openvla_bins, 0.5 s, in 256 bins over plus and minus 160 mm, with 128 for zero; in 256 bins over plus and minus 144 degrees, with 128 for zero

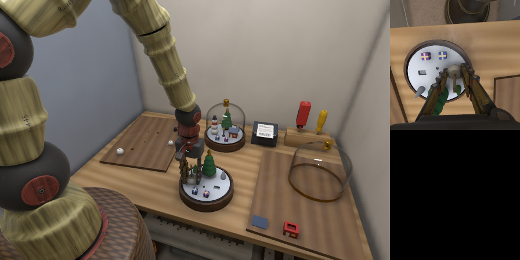R -12 183 832, 3 84 54, -94 -16 30, 37. Base. Camera 668, -3 -84 -54

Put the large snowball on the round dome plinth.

128 128 128 128 128 128 96 128 128 128
